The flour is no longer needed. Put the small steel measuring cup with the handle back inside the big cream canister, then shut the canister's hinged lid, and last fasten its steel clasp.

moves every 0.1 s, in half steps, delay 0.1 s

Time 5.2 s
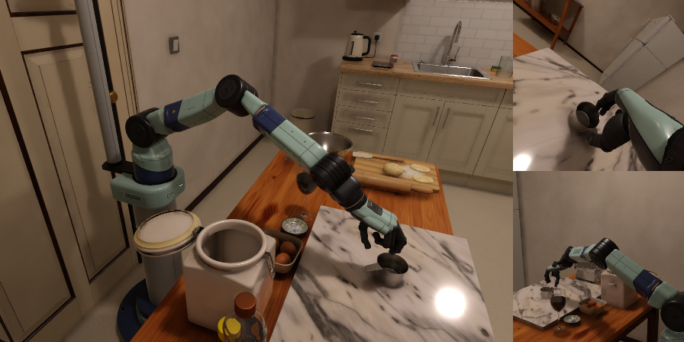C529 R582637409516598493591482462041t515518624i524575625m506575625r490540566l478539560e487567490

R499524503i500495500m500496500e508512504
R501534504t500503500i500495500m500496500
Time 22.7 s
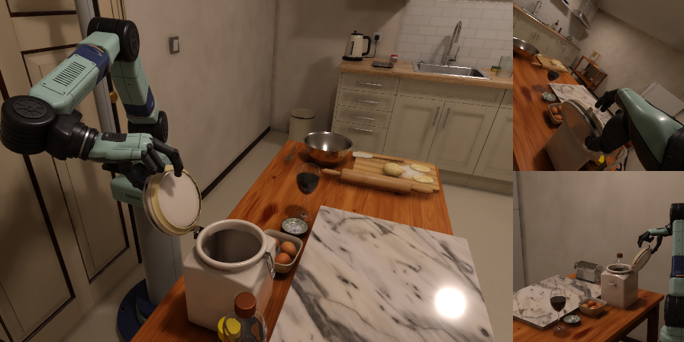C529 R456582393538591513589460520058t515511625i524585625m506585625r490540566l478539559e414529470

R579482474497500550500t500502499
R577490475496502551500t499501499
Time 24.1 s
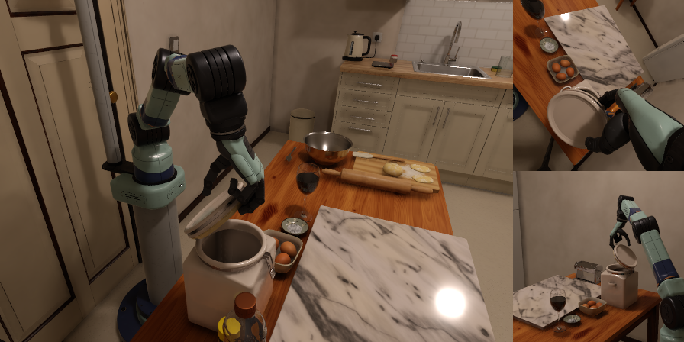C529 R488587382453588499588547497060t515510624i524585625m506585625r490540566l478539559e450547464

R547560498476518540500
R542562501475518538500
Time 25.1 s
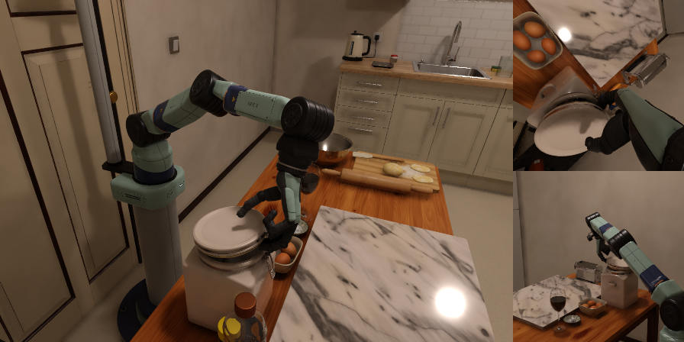C529 R502603381421561491560571462060t515509624i523583625m507586626r490540566l478539559e472561472

R508470502487504499500
R508472502487504499500m499497500
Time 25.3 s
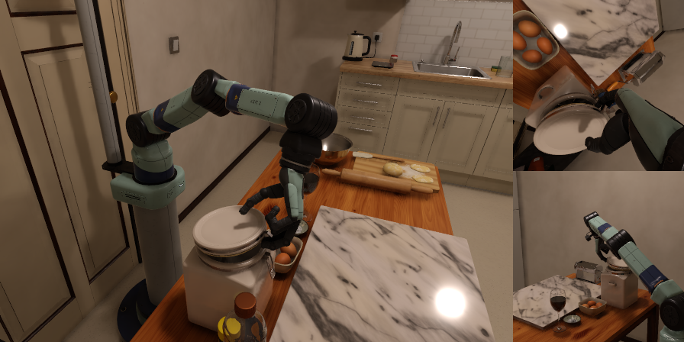C529 R502601381421560489559570459060t515509624i524584625m507586625r490540566l478539559e473561473

R515478497488502496500
R520484494488500496500i499498500m500500501
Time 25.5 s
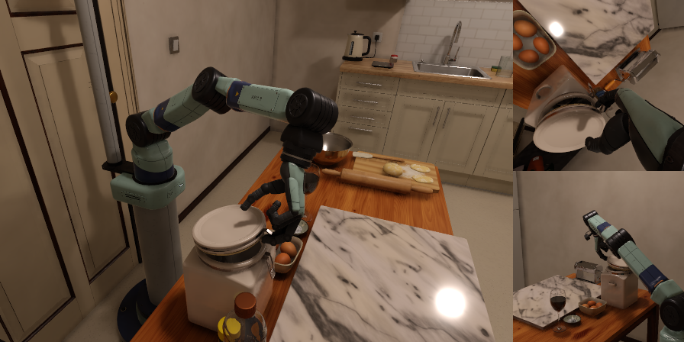C529 R503599381421560488559568456060t515509624i524586625m506584625r490540566l478539559e473560474

R517490493491498497500i499498500m500501500
R512494497i499497500
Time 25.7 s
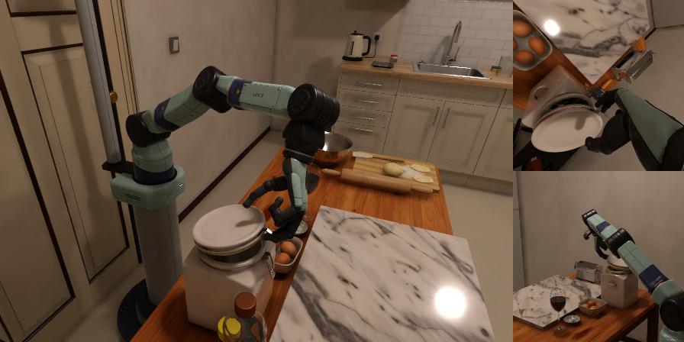C529 R505597381422561486559565453060t515509624i524586625m506583625r490540566l478539559e474560475

Rm500501500
hold
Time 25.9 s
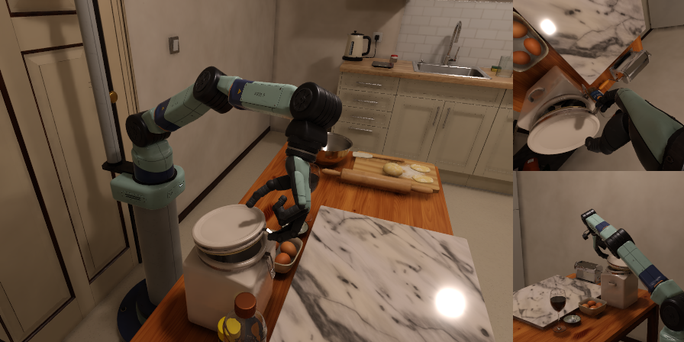C529 R506597380422561485560564452060t515509624i524586625m506584625r490540566l478539559e474560475

R500500500i499497500
hold
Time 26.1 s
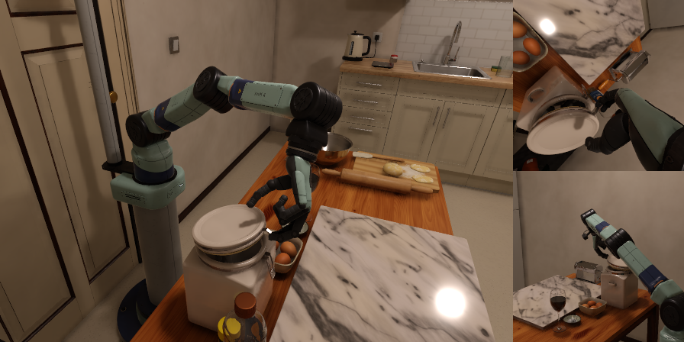C529 R506597380422561484560564452060t515509624i524586625m506584625r490540566l478539559e474560475

Ri499496500
hold
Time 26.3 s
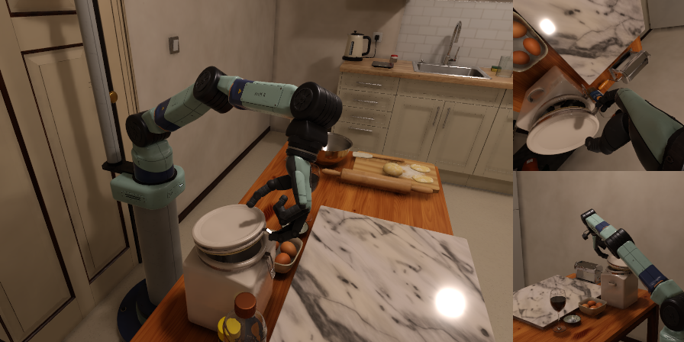C529 R506597380422561484560564452060t515509624i523585625m506585625r490540566l478539559e474560475

R503500498499500498500
R509500496498498497500
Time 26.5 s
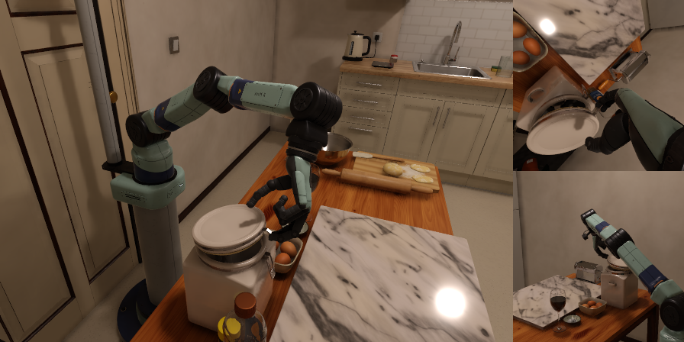C529 R506597380422561484560564452060t515509624i523585625m506585625r490540566l478539559e474560475

R511500495495498496500i500497500
hold
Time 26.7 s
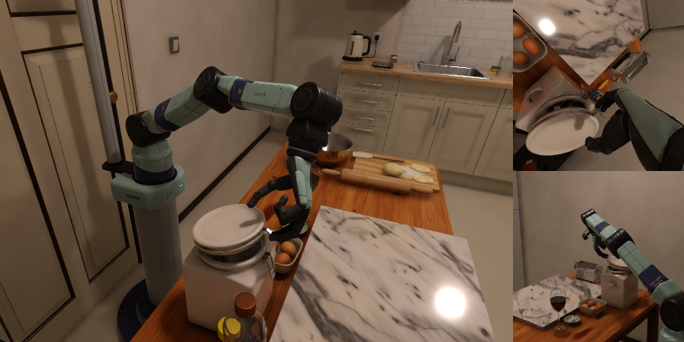C529 R506597380423561484560564452060t515509624i523584625m506585625r490540566l478539559e474560475

Ri500499500
Ri500502500
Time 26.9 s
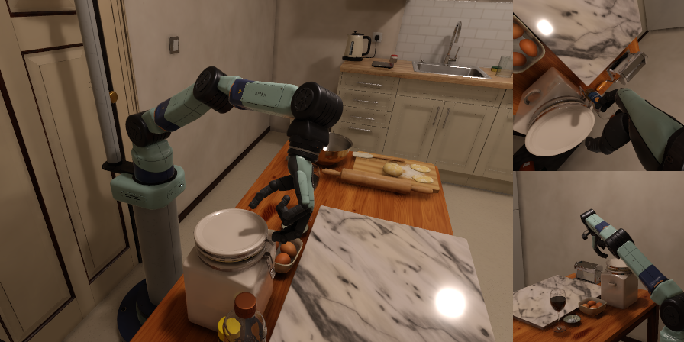C529 R507597380423562482561562451059t515509624i523582625m506585625r490540566l478539559e474559476

hold
hold
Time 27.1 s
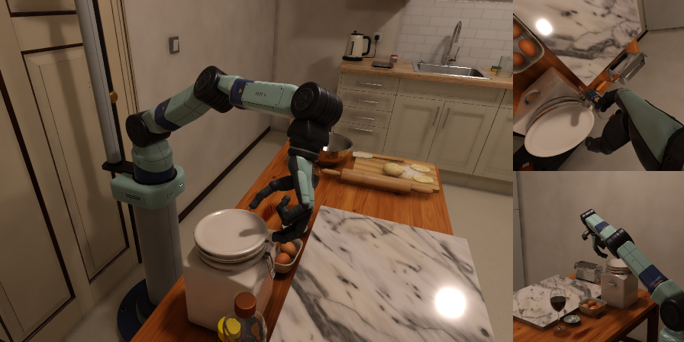C529 R507597380423562482561562451059t515509624i523582625m506585625r490540566l478539559e474559476

hold
hold
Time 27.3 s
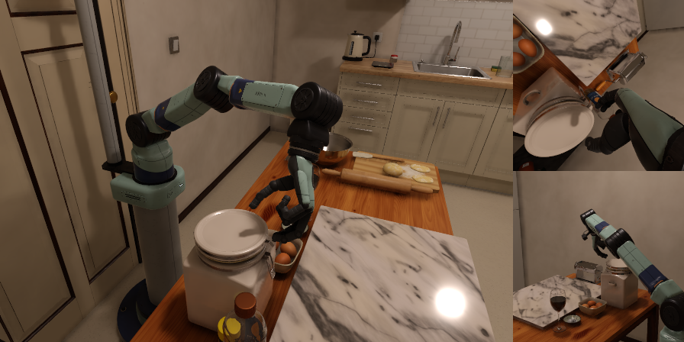C529 R507597380423562482561562451059t515509624i523584625m506585625r490540566l478539559e474559476

hold
hold
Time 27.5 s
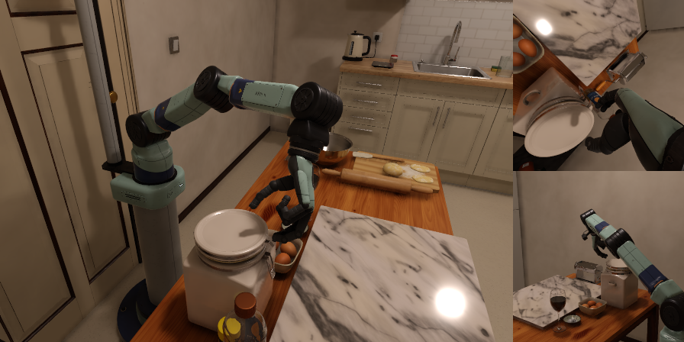C529 R507597380423562482561562451060t515509624i523584625m506585625r490540566l478539559e474559476

hold
R513504501499496498500
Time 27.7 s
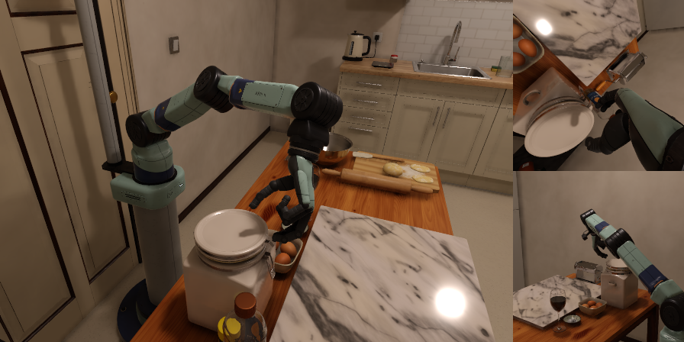C529 R507597380423562482561562451060t515509624i523584625m506585625r490540566l478539559e474559476

R528510503496492498500
R554522505492484496500
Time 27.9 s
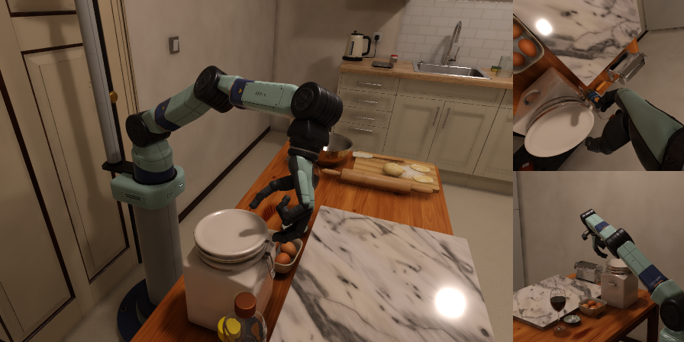C529 R508597380424562481562562452060t515509624i523584625m506585625r490540566l478539559e474559476

R574534506488478493500
R583550509486472493500
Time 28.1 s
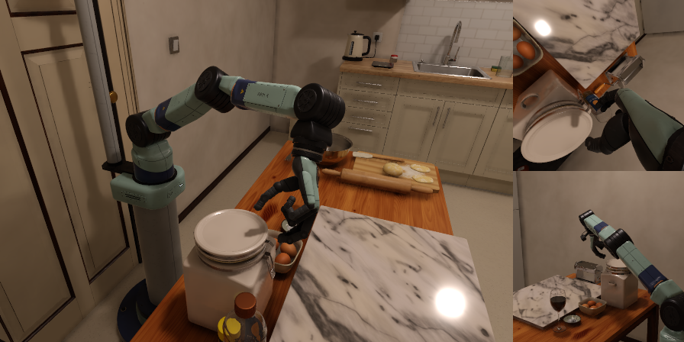C529 R511598380425562478564561453060t515509624i523584625m506585625r490540566l478539559e475560477

R584566514484470494500
R570584518482468495500
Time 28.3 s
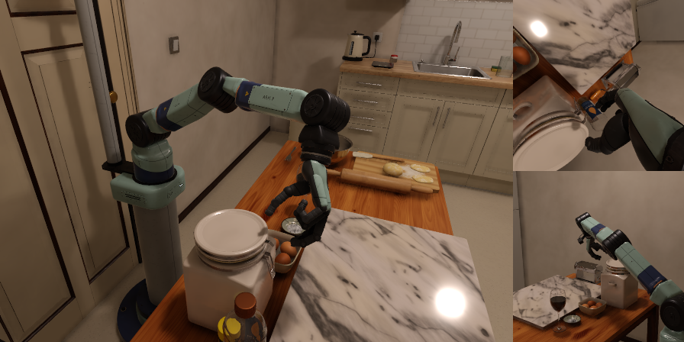C529 R520603380429563469569557456060t515509624i523584625m506585625r490540566l478539559e478561481

R556596518482466495500
R534602518482466495500
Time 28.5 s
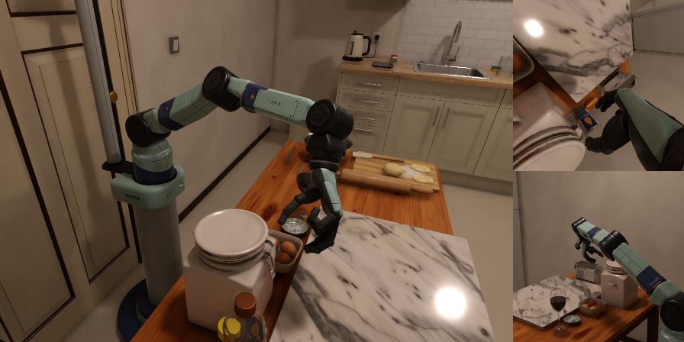C529 R526609381432562460574554459060t515509624i523584625m506585625r490540566l478539559e481560486

R514600514483466497500
R493592512485470496500
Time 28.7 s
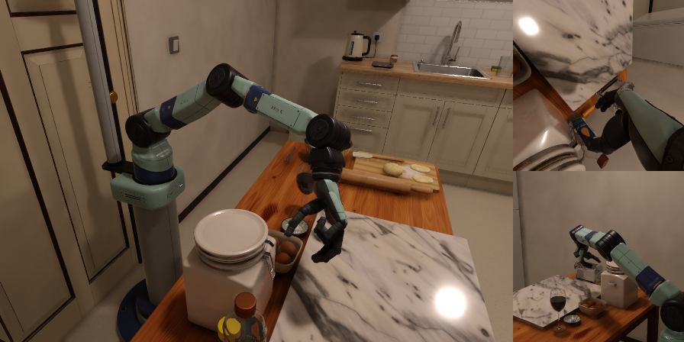C529 R528616382436561453577552463060t515509624i523584625m506585625r490540566l478539559e482559489

R478582507488472496500
R469574504489476495500
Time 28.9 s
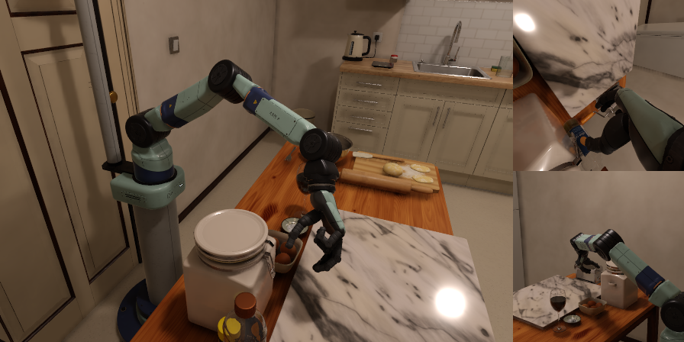C529 R529623382441559445580550468060t515509624i523584625m506585625r490540566l478539559e482557493

R465564502492480496500
R472552502495484496500
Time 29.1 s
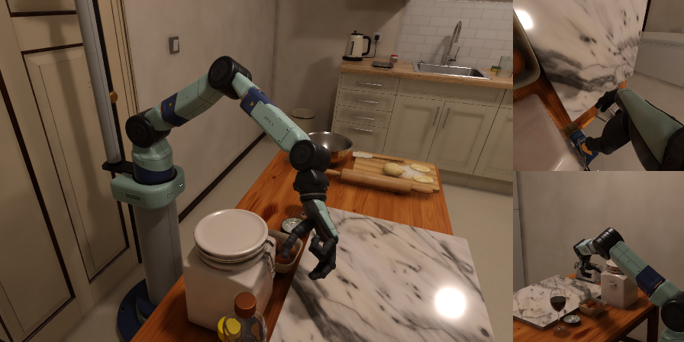C529 R527629383446558439583548472060t515509624i523584625m506585625r490540566l478539559e482555495

R478536500496488498500
R487520499
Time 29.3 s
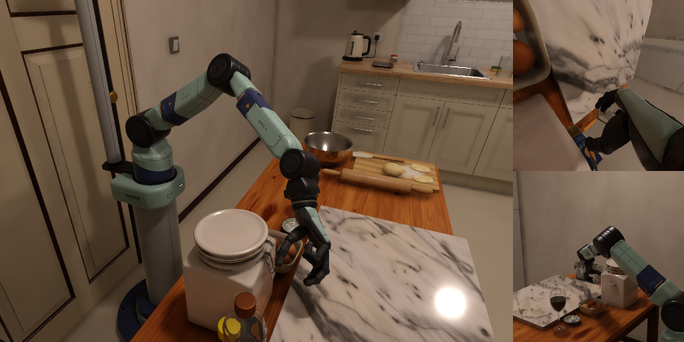C529 R524634383450557435585547475060t515509624i523584625m506585625r490540566l478539559e481553496

hold
hold
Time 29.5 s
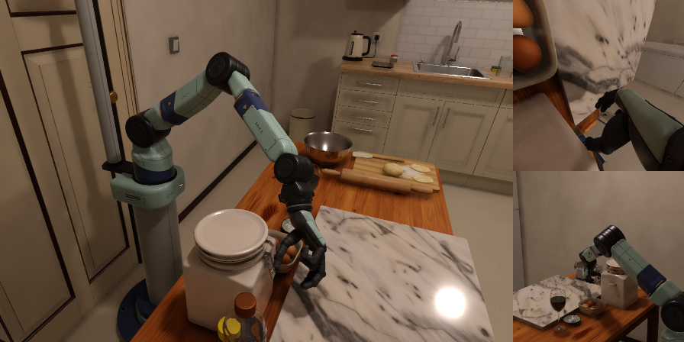C529 R523636382452557433586546477060t515509624i523584625m506585625r490540566l478539559e480553496

hold
hold
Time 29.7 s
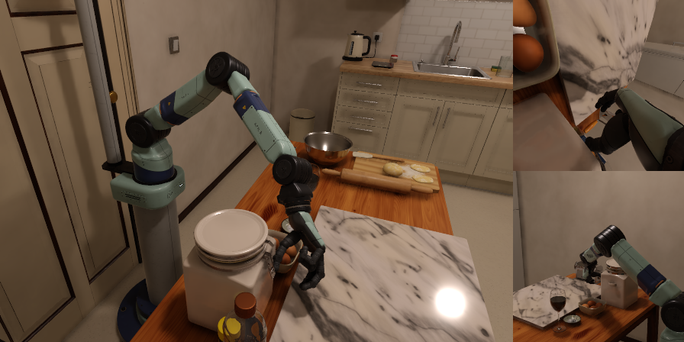C529 R523637382452557433586546477060t515509624i523584625m506585625r490540566l478539559e480553496

hold
hold
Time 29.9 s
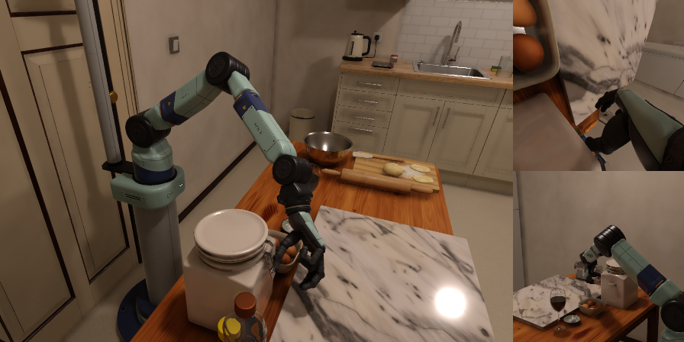C529 R523637382452557433586546477060t515509624i523584625m506585625r490540566l478539559e480553496

hold
hold
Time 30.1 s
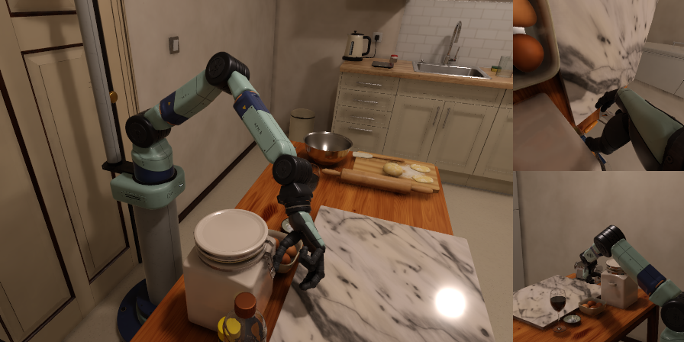C529 R523637382452557433586546477060t515509624i523584625m506585625r490540566l478539559e480553496

hold
hold
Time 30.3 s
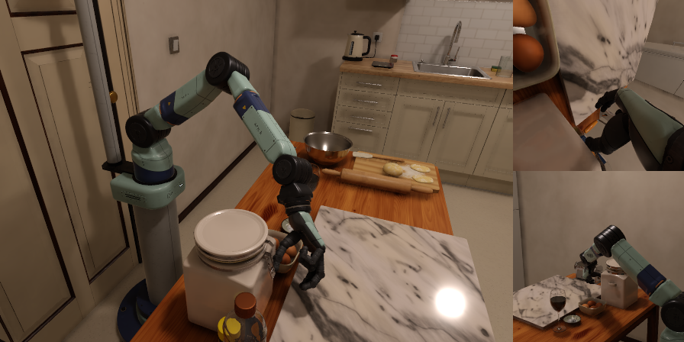C529 R523637382452557433586546477060t515509624i523584625m506585625r490540566l478539559e480553496

hold
hold
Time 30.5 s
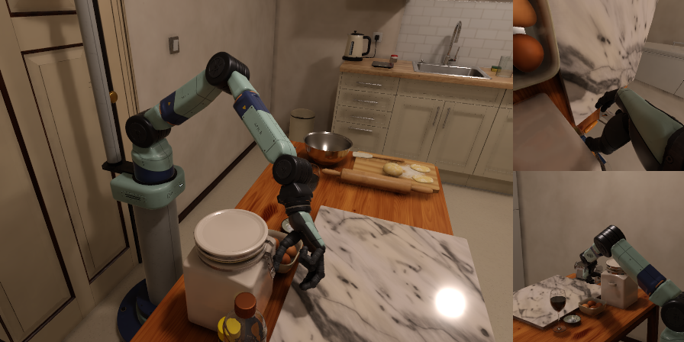C529 R523637382452557433586546477060t515509624i523584625m506585625r490540566l478539559e480553496

R497500495499500498500
R493498490497500499500
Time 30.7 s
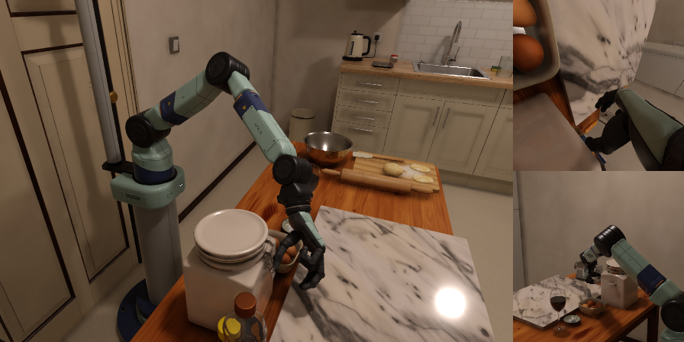C529 R523637382452557433586546477060t515509624i523584625m506585625r490540566l478539559e480553496

R489498481496498501500
R488496475494498502500
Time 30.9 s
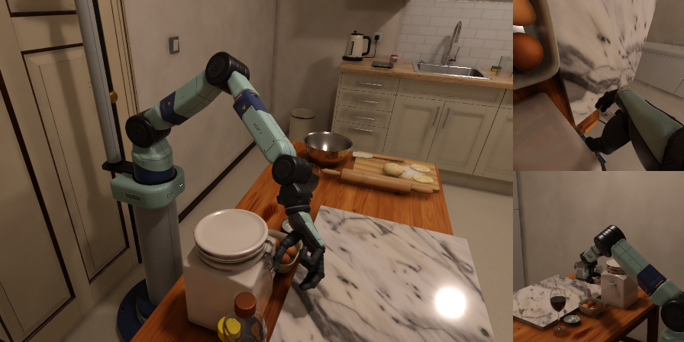C529 R522637382452556433586545477060t515509624i523584625m506585625r490540566l478539559e480553495

R491492472492496498500
R498486475489494495500
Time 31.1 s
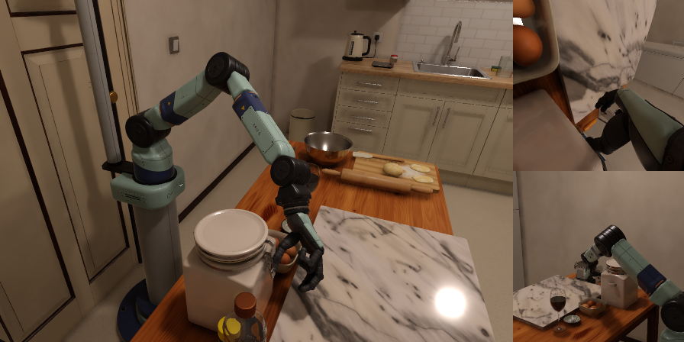C529 R521637380452555432586546477060t515509624i523584625m506585625r490540566l478539559e480553495

R509478477487490487500
R523470480483488482500
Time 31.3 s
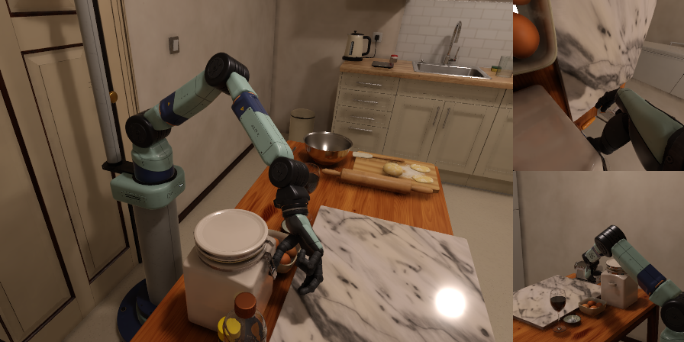C529 R521635377454554429587543477060t515509624i523584625m506585625r490540566l478539559e479552494

R532462483484490480500
R536454485484492477500
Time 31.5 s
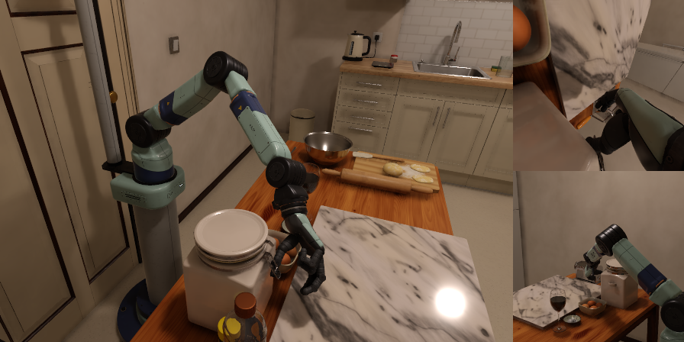C529 R523633376460553425590538478060t515509624i523584625m506585625r490540566l478539559e478551494

R533446488489496476500
R525440491493502476500
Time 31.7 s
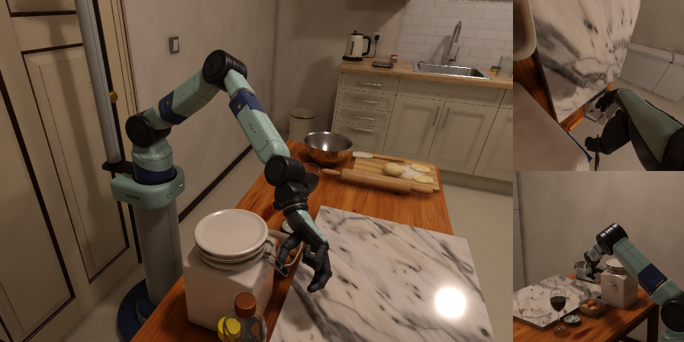C529 R525630375463552423592533478060t515509624i523584625m506585625r490540566l478539559e478551494

R516436492499506477500
R507434493503510476500
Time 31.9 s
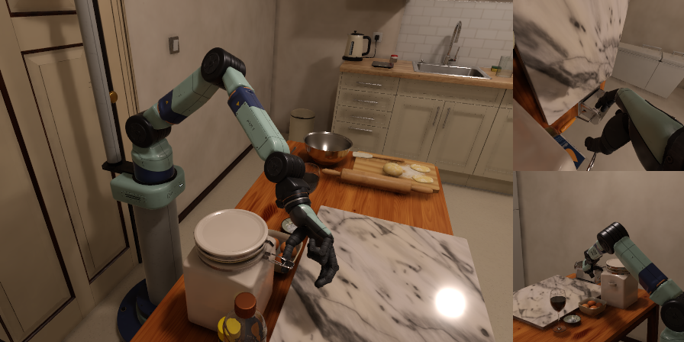C529 R528626374467552421594526478060t515509624i523584625m506585625r490540566l478539559e477549494

R498432494508512476500
R491436497510514476500e473470503
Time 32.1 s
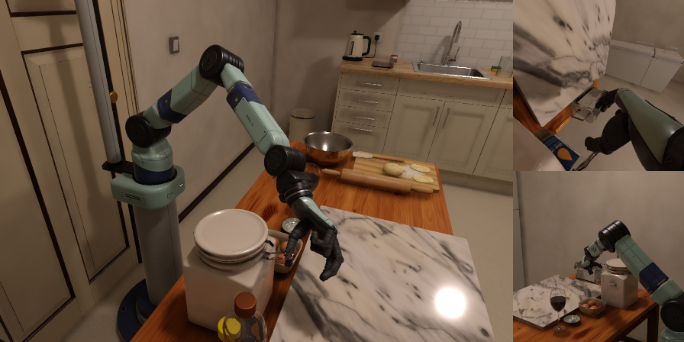C529 R529620373469555422595520476060t515509624i523584625m506585625r490540566l478539559e475547495

R482440498510514476500t500500501
R476448500512514478500
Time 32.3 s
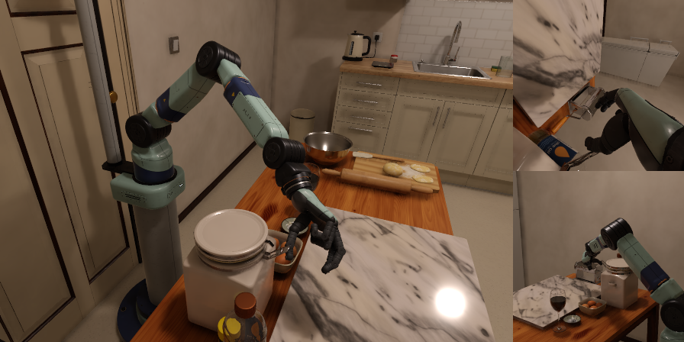C529 R529615373470559425595514473060t515509624i523584625m506585625r490540566l478539559e473545494

R469456501511512481500
R468464502510510483500
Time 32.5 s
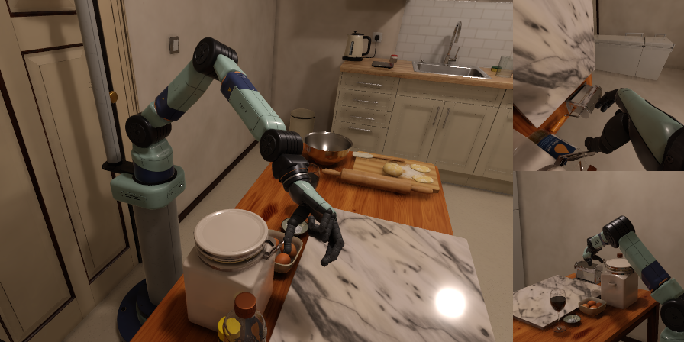C529 R526610373471564429595508469060t515509625i523584625m506585625r490540566l478539559e469541495

R472476505508506487500
R479484504506504491500t500500499
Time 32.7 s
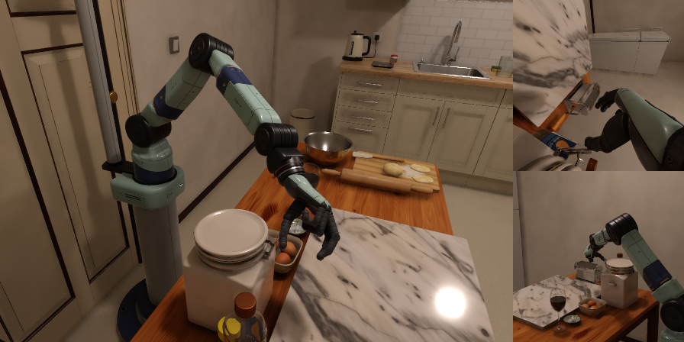C529 R524607373472567431594504466059t515510625i523584625m506585625r490540566l478539559e466538495

R491486501507502493500
R499482498513502494500
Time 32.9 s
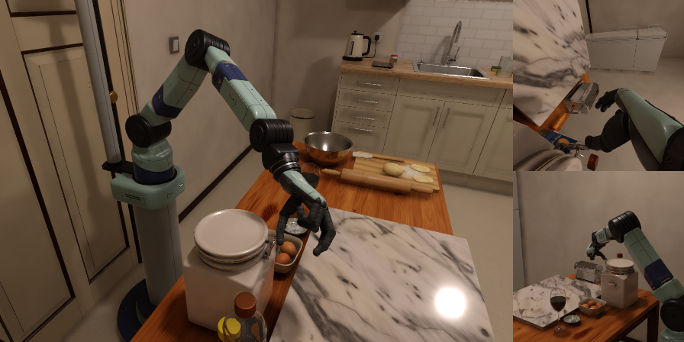C529 R522606374473569433594502465056t515513625i523584625m506585625r490540566l478539559e465537495

R502474496521502491500t500494500
R498468497531502489500t500495500
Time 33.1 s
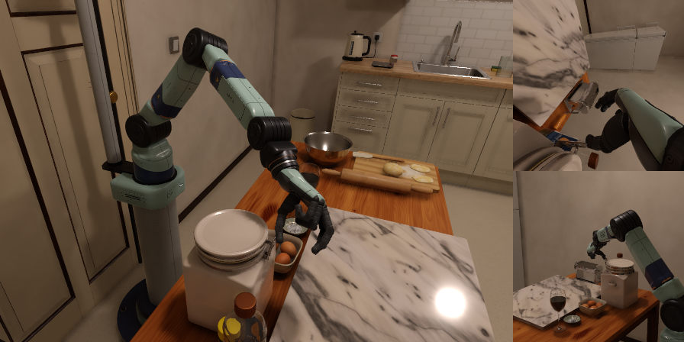C529 R522605374474572435594502465057t515512624i523584625m506585625r490540566l478539559e463536493

R490466499538500484500
R479470502544500483500t500499500
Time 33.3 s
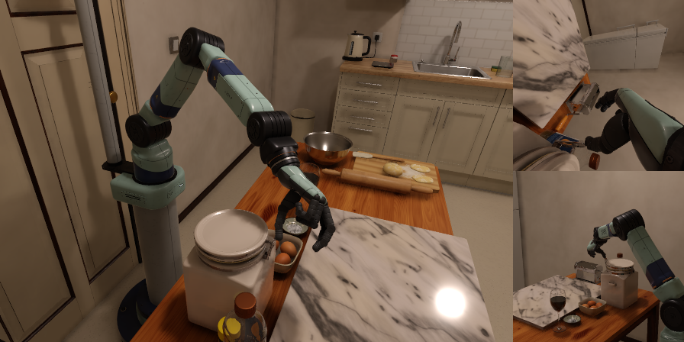C529 R522603374476576440593502464060t515509624i523584625m506585625r490540566l478539559e462536491

R469478504545500482500t500501500
R463486506545500482500
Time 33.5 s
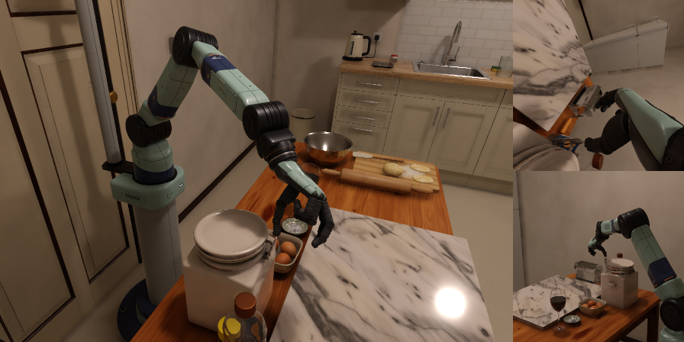C529 R521601374479583449594502465061t515508624i523584625m506585625r490540566l478539559e457535487

R457492507545500482500
R455496508547500480500
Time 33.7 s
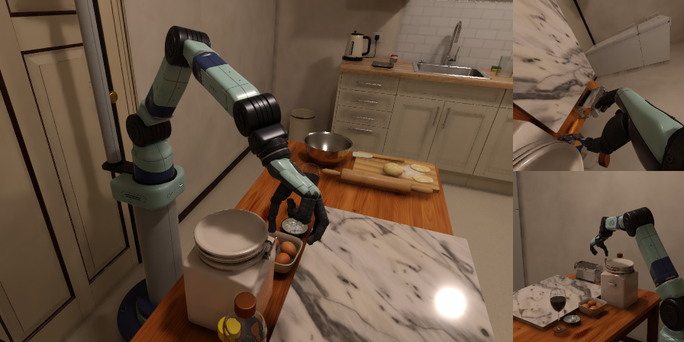C529 R519600375483590460594501465060t515508624i523584625m506585625r490540566l478539559e453534483

R452502508547502480500
R454508507545502482500
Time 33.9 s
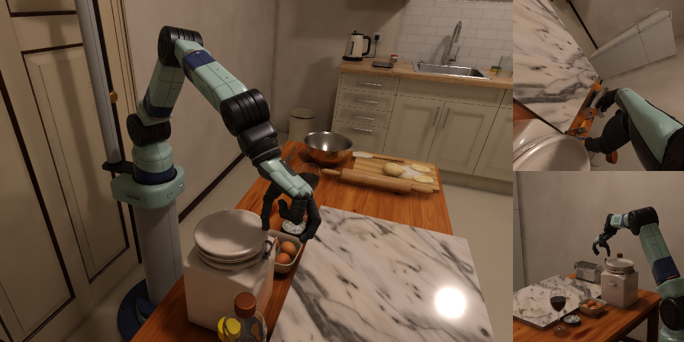C529 R515600376488595471594501465060t515509624i523584625m506585625r490540566l478539559e449534480

R458516506541502482500
R465522505533500485500
